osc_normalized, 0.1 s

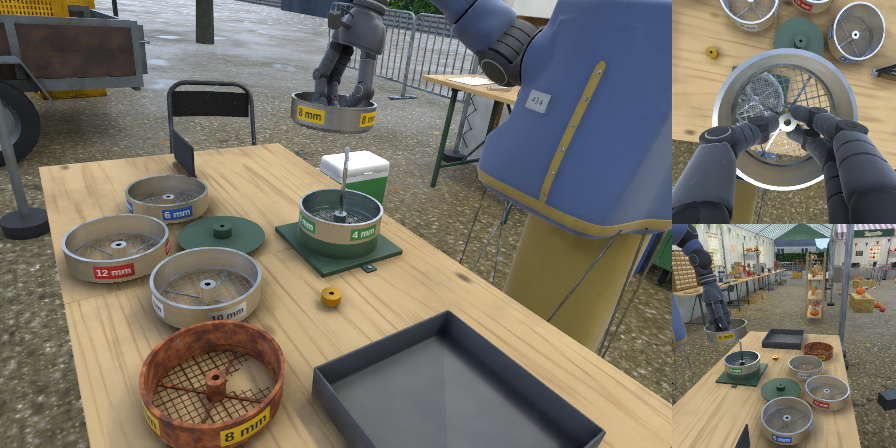R 645 -114 254, 26 0 -97, 22 -97 6, 9, tips 0 -16 175, 15 17 177, -15 14 177. Camera 1049 622 445, -45 -76 -46, -88 46 9

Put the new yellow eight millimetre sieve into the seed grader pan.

[0.014, 0.123, 0.006, -0.007, 0.007, 0.036, 1.00, 0.000, 0.000, 0.000, 0.000, 0.000, 0.000, 0.000, 0.000, 0.000]
